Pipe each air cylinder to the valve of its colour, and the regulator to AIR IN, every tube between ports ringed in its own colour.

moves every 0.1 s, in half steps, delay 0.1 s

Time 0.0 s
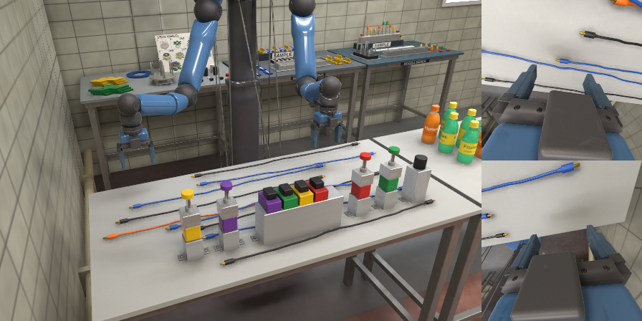C528 R404666562500600500406500466094e442623630 L581665599500600500406500466094e572631674

hold
B502498500
B507492500
B514484501
B520477502
B525471502
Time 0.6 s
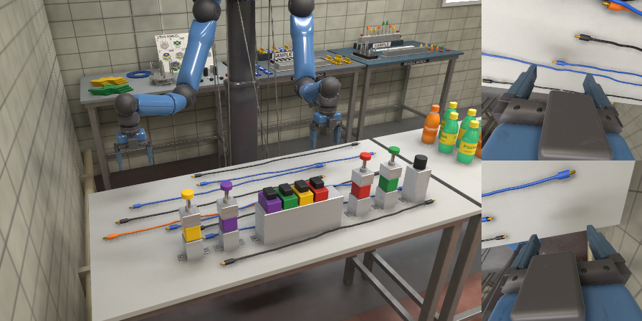C528 R401665555500600500406500466094e438623623 L578665593500600499406500466094e568631667

L496502493 B529466502
B531464502
B532464502
R501496502 B531465502
B529467502
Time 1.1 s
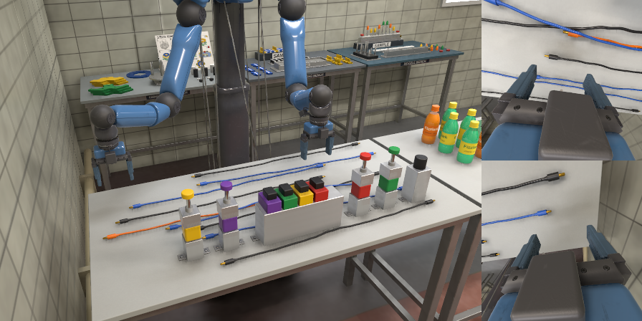C528 R389666530500600500406500465094e426623599 L565665569500600500406500465094e556631645

B525471502
B520477502
B514483501
B508491500
hold
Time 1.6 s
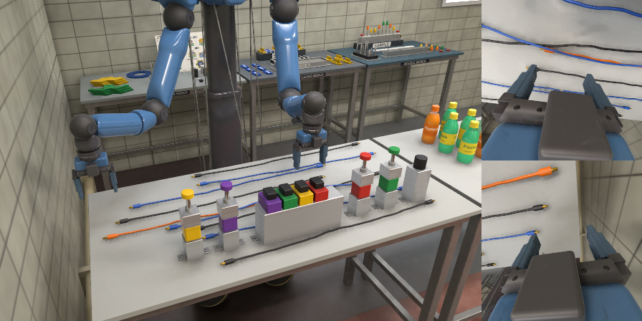C528 R382666516500600501406500465094e419623586 L558666555500600500406500465094e548631632

hold
hold
hold
hold
hold
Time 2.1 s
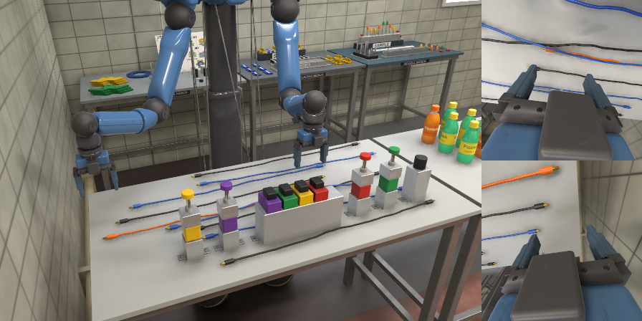C528 R383665517500600500406500465094e419623586 L559665557500600500406500465094e549631632

hold
hold
hold
hold
R502488501498506499496 L502488501496494499495
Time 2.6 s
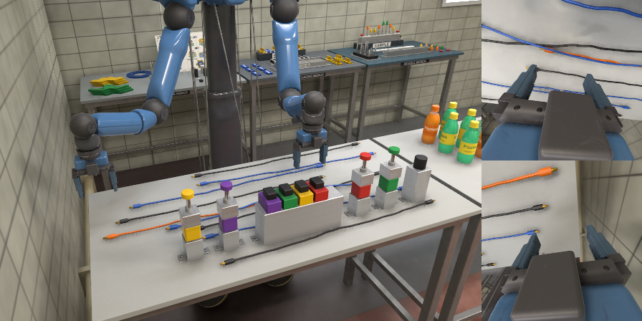C528 R383665517500600500406500465094e419623586 L559665557500600500406500465094e549631632

R507480498496514499486 L507478498492486498485
R523482494494522498500 L521482500489478497500
R542488492492530498475 L537490503485472493477
R551498490490534497500 L545500503483468493500
R555504490490534499490 L549506504485468493490
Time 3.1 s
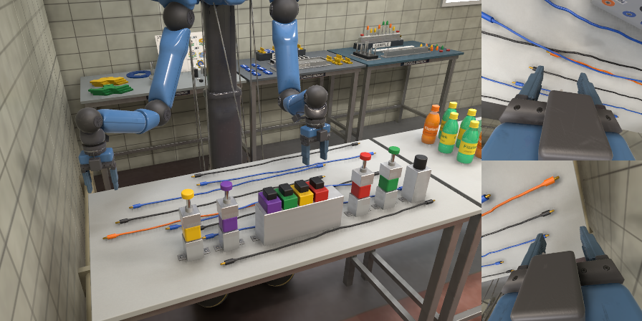C528 R390662515501600494401500487069e423625588 L566662556506599489416499445069e549633637

R553508489490534499500 L548510506485470493500
R552510487490534499490 L546510506485470493490
R552512487492534500500 L544508507488468492500
R552510489491534501489 L546508508490468493490
R551508490489534503500 L546510508492470493500
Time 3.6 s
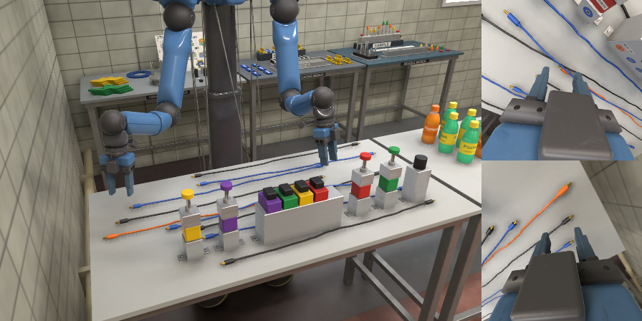C528 R405665511497599485402500520038e431630593 L579665558517597480436495423039e550635643

R551510490489534503496 L548510508492468493495
R552510489491534502500 L548508508492468493500
R551508490491534503500 L547508510494470494500
R549508490491532503500 L547508510495470494500
R549510490493532504500 L545510510497470495500
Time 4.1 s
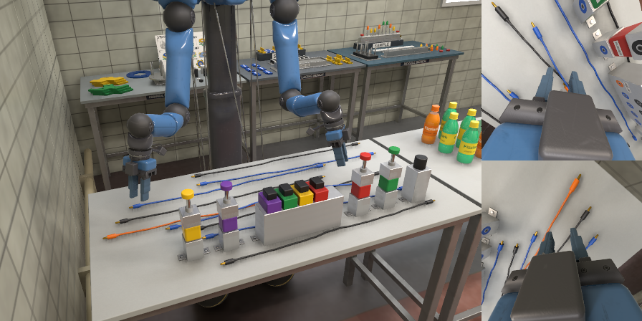C528 R419667508487597478414500551034e438632597 L592667561528594481461492408034e552635645

R549510490492534506500 L547508510500468494500
R551508490492534506500 L545508511502468494500
R551508490492534506500 L545510511502470494500
R551508490494534506500 L547510512502470494500
R550508492494534506500 L547508512504470495500
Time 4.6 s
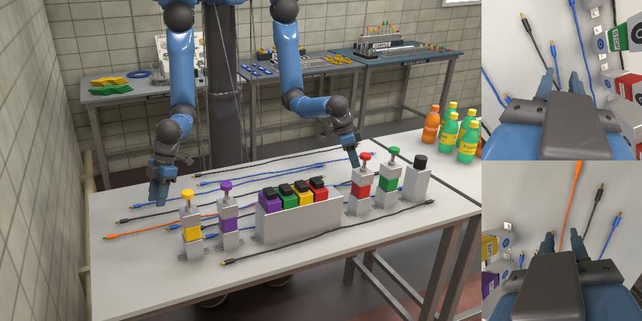C528 R434670506474594478435500576034e445632597 L605670563537592491490494401034e554634641

R548510492494534506500 L544510513506468495500
R542520494494534506500 L538520514506468495500
R533528495496532507500 L530528511506470495500
R520532498498522506500 L519530508505478497500
R506528500497512503500 L507528504502488499500
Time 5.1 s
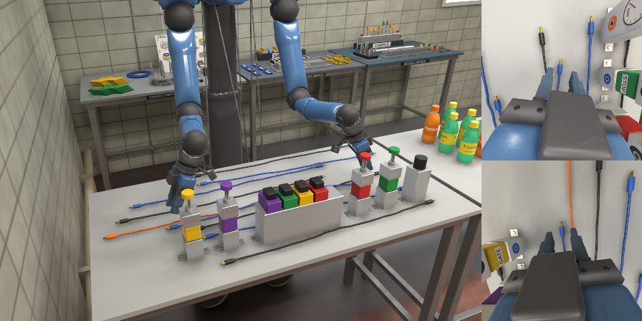C528 R444676504462591483460500591034e450629592 L615677566541591507518500402034e558631635

R499518502 L500516500501494498500
hold
hold
hold
R501520498500502500500 L500520500
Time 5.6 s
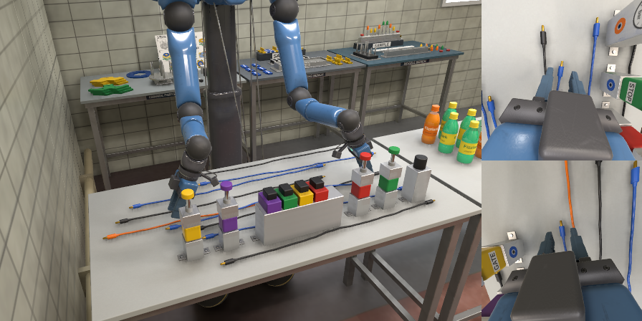C528 R444678504461590483461500592034e451629592 L615679566541591508521500402034e558631635

R501540496 L499540498
R501544498 L497544497
R500538500 L499536498500498500500
R500532500 L498532499
R500526500 L500526500
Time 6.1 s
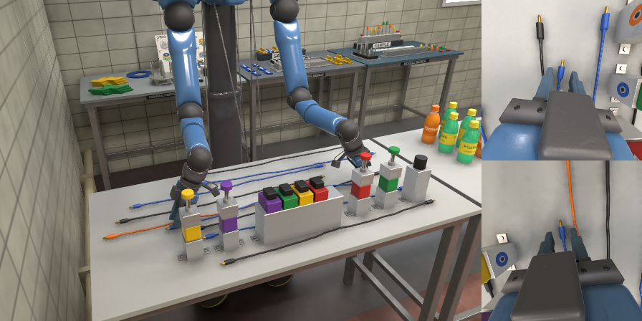C528 R444689503461590484462500593034e451629591 L614689566541591509522500402034e559630634

R500514500 L500516500
hold
hold
R500500500500500500466 L499498502500502500466
hold
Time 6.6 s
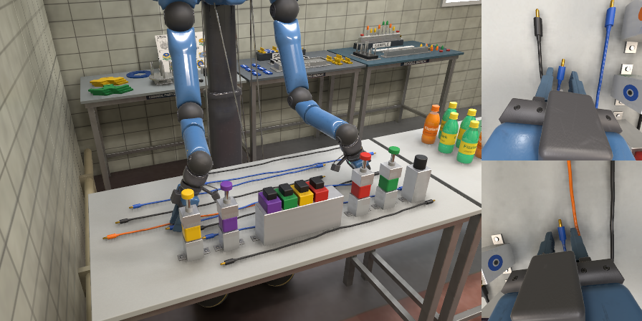C528 R444691503461590484462500593034e451629591 L614691566541591509521500402034e559630634

hold
hold
hold
hold
R499498502
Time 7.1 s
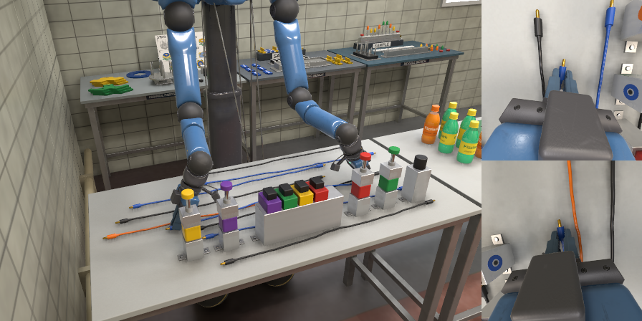C528 R444691503461590484462500593013e451629591 L614691566541591509521500402013e558630634

hold
hold
hold
R502486501 L498486499
R504474501500496500500 L494472500500502500500
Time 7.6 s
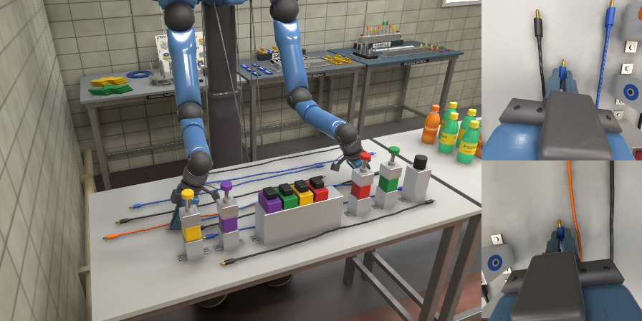C528 R444690503461590484462500593013e451629591 L614690566541591509521500402013e558630634

R504470507501482498500 L488458505500510500500
R499470516502470499500 L480448511500518500500
R494474525500464500500 L473448519500522500500
R491480529500462500500 L468454524500522500500
R490484533500464500500 L463460524500522500500
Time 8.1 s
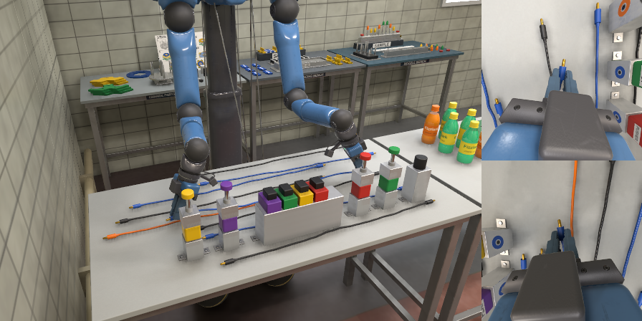C528 R443683508467591474439500579013e448634602 L608677569542591501505499400013e554634642

R491486531500464500500 L459462523500522500500
R491486529500464500500 L449462518502526501500
R494484525500466500500 L435462507502528501500
R500486515502472501500 L422468487500532500500
R504488499502478501500 L414476467500536500500
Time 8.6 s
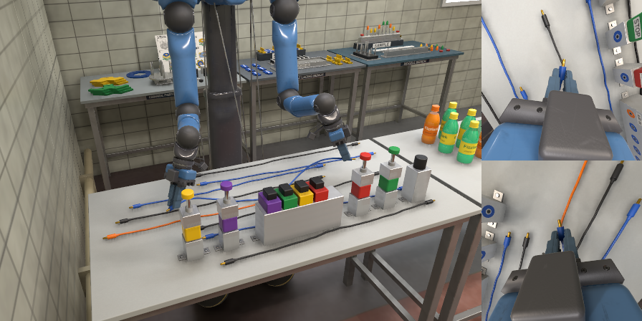C528 R442679515477591465417500555013e445637614 L592667572541591490478500402013e548637652

R511490485500478500500 L413486450500536500500
R514492475500474500500 L417494437500536500500
R518496470502470499500 L418500431499536502500
R519496466501466498500 L420504432499538502500
R519496464500464500500 L423504431500538500500
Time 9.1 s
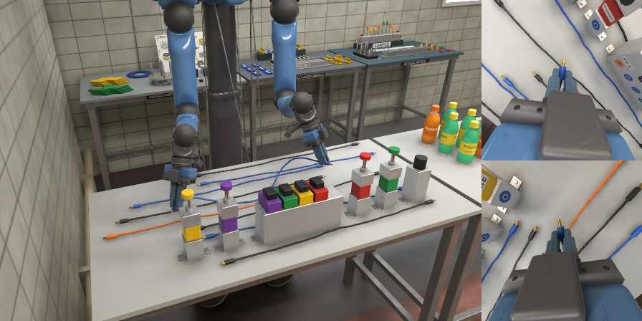C528 R446677508488591461405500531013e445636610 L569665556536591477445500416013e545636646

R519498466500464500500 L425506431500536500500
R519498466500464500500 L425512429499536502500
R521502467500462500500 L427516430499536502500
R521504465500462500500 L429522432499536502500
R519506466500464500500 L430530435499536502500
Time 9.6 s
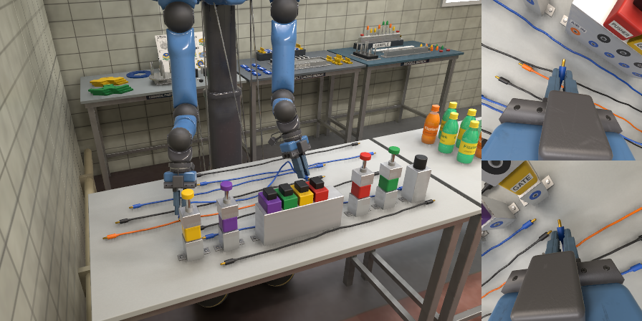C528 R451677499502591459400500495013e445634602 L548670536525591467420500440013e540632634

R518508470500466500500 L439538440498534499500
R516512476500468500500 L450542445498530499500
R512512481502474501500 L468538453499526502500
R510510482500478500500 L484530462499520502500
R509510484500486500500 L500520473500512500500
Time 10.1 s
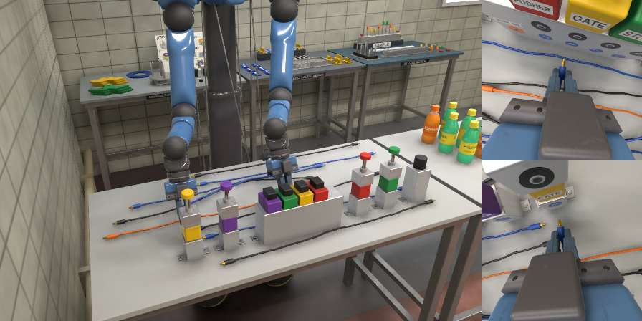C528 R455680491513592462405500468013e444631594 L536680522516591461407500463013e538627624

R506508487500494500500 L505512483
R504502493 L505504491
hold
hold
L499500502
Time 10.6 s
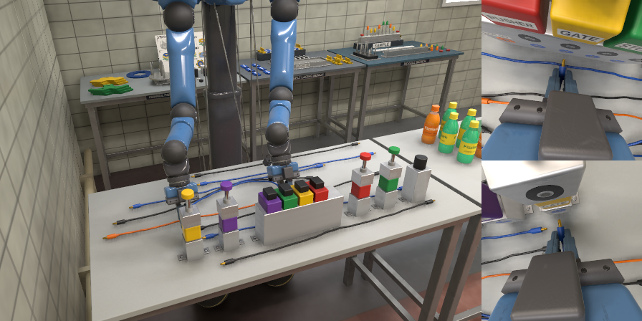C528 R456681490514592462406500465013e445630592 L536681519515591460406500465013e538625622

R500500500
R502500492 L502500494
R503500484 L504500487
R505500483 L505500485
R505500485 L507500485
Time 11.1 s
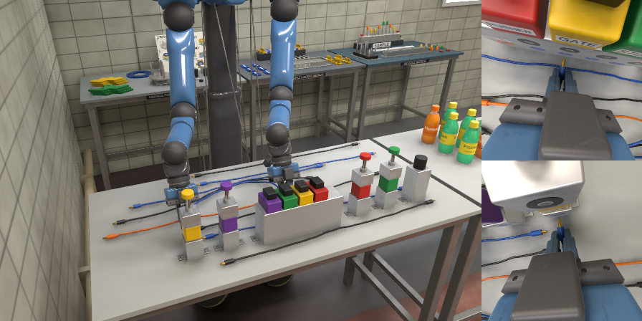C528 R457682487514592462406500465013e445628589 L537682517515591461406500465013e538624619

R505498485 L507498483
R506498487 L506498487
R505498491 L504498493
hold
hold
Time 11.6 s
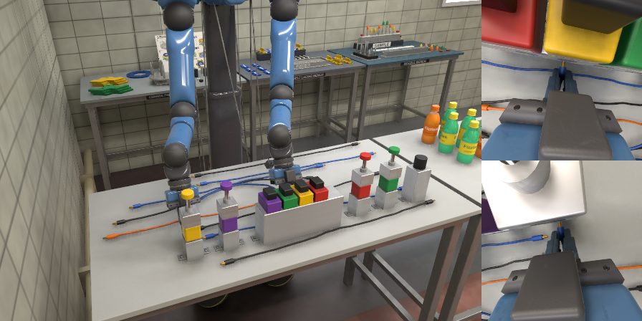C528 R458682485514592463406500465013e445627586 L538682515515591461406500466013e538622617

R503498489 L505498489
R508498481 L507498483
R509498478 L508498480
R509498478 L509498478
R511498472 L511498472
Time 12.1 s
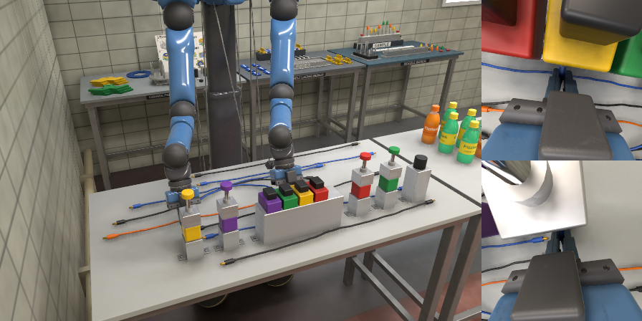C528 R458682484513592464406500465013e446625583 L538682513514591462406501465013e538620614

R512498466 L512500468
L511500472
hold
R509498478
hold
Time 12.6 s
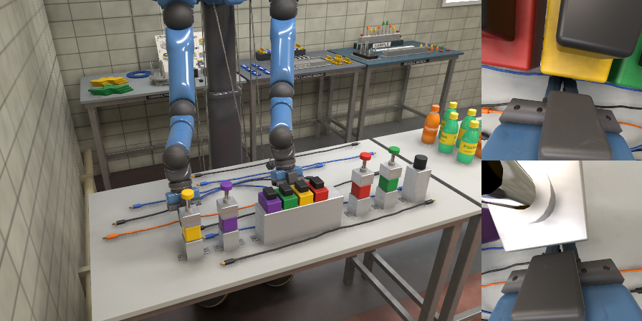C528 R459682482513593465406500465013e446624581 L539682512514592463406501465013e538618612

R509498478 L508498480
R506498487 L506498487
R501498496 L503498497
R499498502 L501498502
R501498504 L501500504
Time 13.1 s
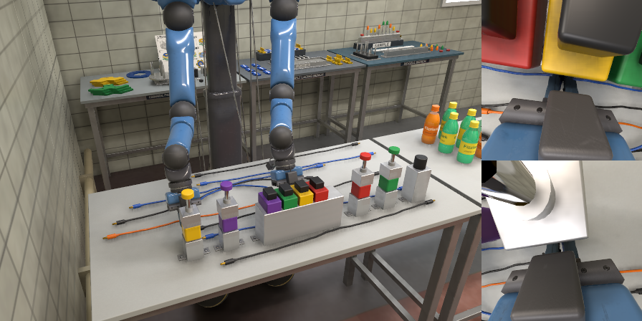C528 R459682482513592463406500465013e446626584 L539682512514591461406500465013e538621614

R501498504 L501500504
L501500504498500499500
hold
hold
R501498504500500500521 L501498504500500500521
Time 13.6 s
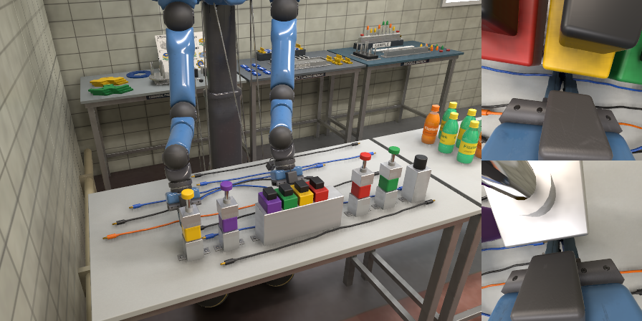C528 R459682482514592462406500465013e446626585 L539682512515590460406500466013e538621615

hold
hold
hold
hold
hold
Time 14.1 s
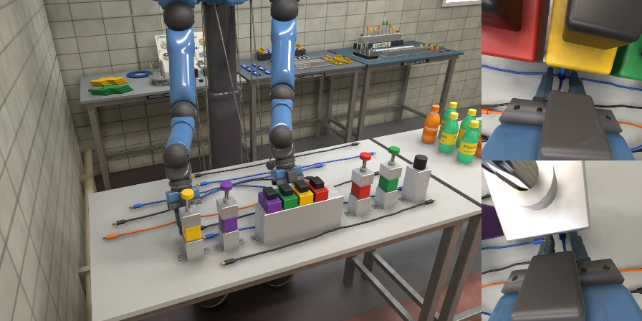C528 R459681483514592462406500465034e446626585 L539681513515590460406500466034e538621615

R497494503 L497494503
R495482511500502500500 L494482513
R493476517500512500500 L494476519500496500500
R493478515500526500500 L497476518500492500500
R494480513500534500500 L504476520500488500500
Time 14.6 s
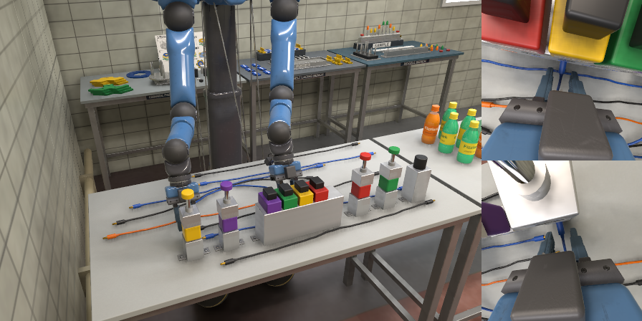C528 R457677485510592461403500475034e446628588 L538677516516590460407500463034e538623618

R497484511500536500500 L517478528500484500500
R499490510500534500500 L537484536502478501500
R503492511498530499500 L561490546500470500500
R507494512498528499500 L574496552500464500500
R507498512500526500500 L577498555500464500500
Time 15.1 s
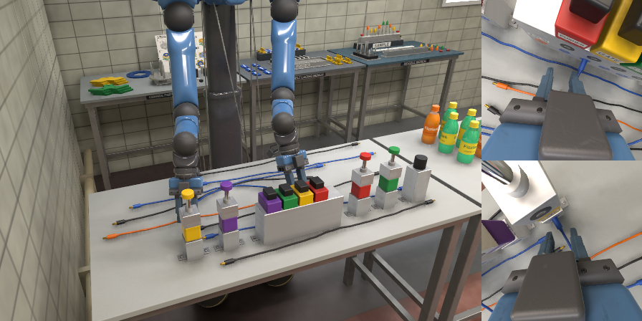C528 R457675489498591459400500506034e448630592 L550673526524591465419499441034e541628626

R507498511500526500500 L578498553500464500500
R507498511500526500500 L576500552500464500500
R507500511500526500500 L576500552501464498500
R507500512500526500500 L576500552502464499500
R507500512500526500500 L576498552502464501500
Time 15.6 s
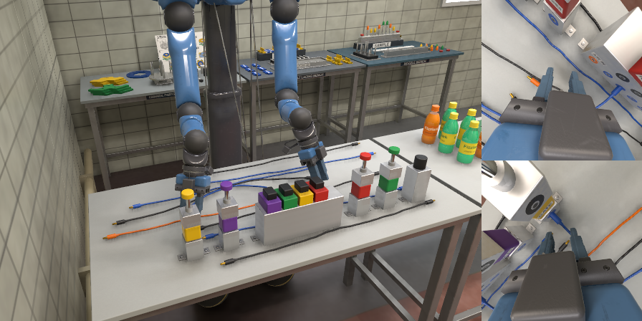C528 R459674492488591461405500531034e450630593 L572673541535591476444500417034e546632634

R509498511500526500500 L575498554500464500500
R507498511499526502500 L575498554501464498500
R507498512499526502500 L575498554501464498500
R507498512500526500500 L574498552500464500500
R509498513500526500500 L574498554500464500500
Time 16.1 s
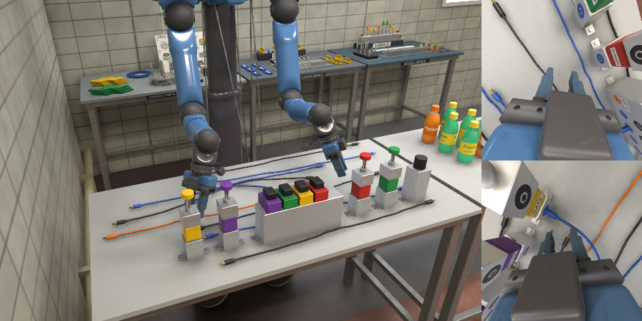C528 R461674495477591465416500554034e453629592 L593673556541591489476499403034e551633639

R509500513500526500500 L574498554501464498500
R507498512500526500500 L574498554502464499500
R507498512500524500500 L574498554500466500500
R507498512500524500500 L574500554500464500500
R509498513500526500500 L574500554500464500500
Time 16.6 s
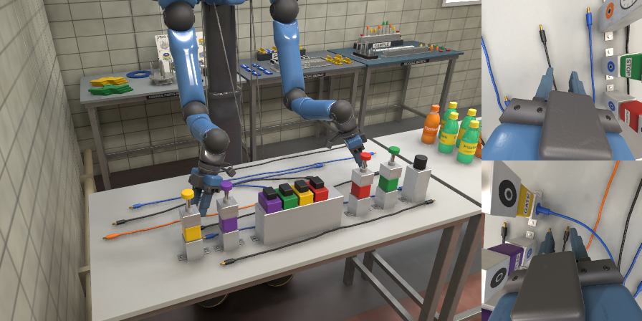C528 R463674498470591471432500573034e456628591 L614673571542591504510500400034e556633640

R509500513500528500500 L574500554500464500500
R507506512500528500500 L563506548501468498500
R503510509499532502500 L547518537502474499500
R502516507499528502500 L531524522500482500500
R501522504500518500500 L512526508500490500500
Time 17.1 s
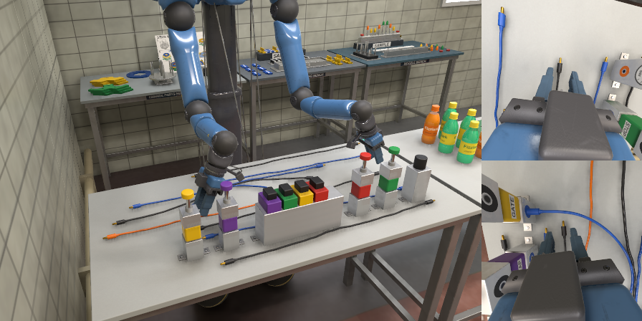C528 R465676501462590481454500589034e459626587 L629676582539591515536500407034e562632640

R499518502500508500500 L501520502
hold
hold
R500498500501500498500
hold
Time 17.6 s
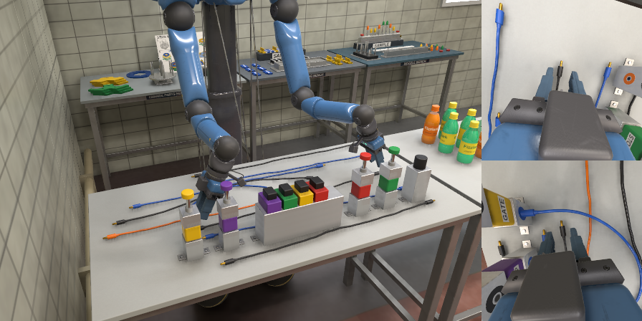C528 R465678502462591482458500591034e459625587 L629679582539591516538500407034e563632639

R500500500
R500512500 L498512499
R500532500 L498530499
R500542500 L498540499
R500540500 L499538498
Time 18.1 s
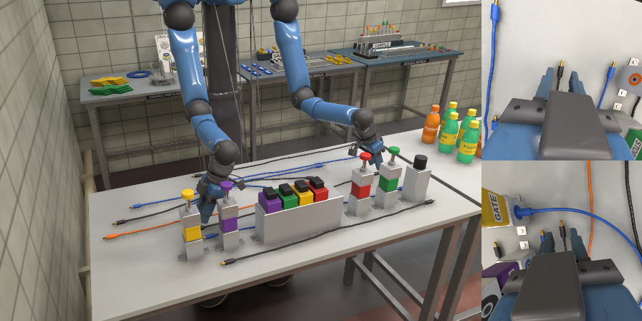C528 R465684501462591483458500591034e459625586 L629684582539591516538500407034e562632640

R500534500 L499534498
R500530500 L498530499
R500522500 L499522502
L499510502
hold
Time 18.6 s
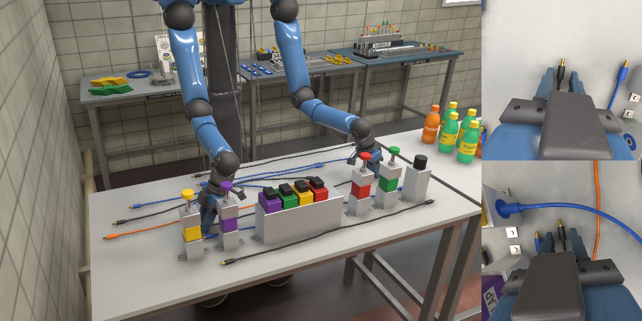C528 R465691501462591482458500591034e460625585 L629691582539591516538500407034e562632639

hold
R499500502500502500466 L500498500500500500466
hold
R500498500
hold
